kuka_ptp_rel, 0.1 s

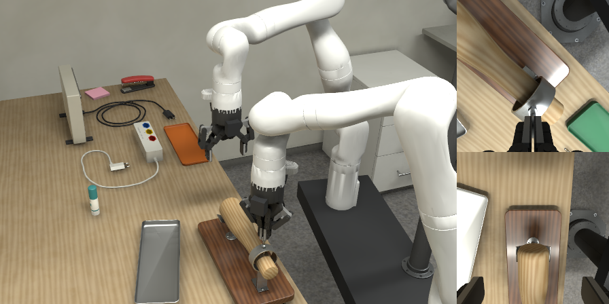R joints 7 19 -22 80 7 82 -108, 466 -165 1072, 0 0 -100, -98 -19 0, 85. L joints 18 21 -24 90 9 71 84, 416 85 1011, 0 0 -100, -80 60 0, 2. Camera 686 1101 1886, -15 -83 -53, -99 17 1

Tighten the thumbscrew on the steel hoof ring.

L: PTP_REL {A1 -1.74, A2 0.57, A3 -2.37, A4 -0.26, A5 0.82, A6 0.35, A7 5.44}
L: GRIP(0.0)
